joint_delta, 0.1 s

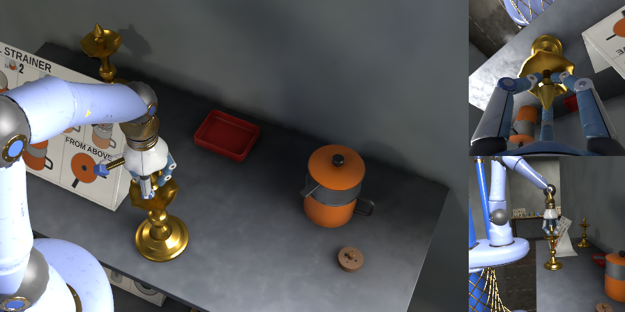R joints 51 6 42 128 -5 48 -32, 378 -61 216, 0 0 -100, 90 44 0, 18, tips 0 -16 146, 13 8 146, -16 12 146. Torso joints 587. Base. Camera -218 -548 1296, 54 27 -79, 44 -90 -1

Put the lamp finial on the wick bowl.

R467497465500507498779485t500513494i483493491m518487489 B500500500
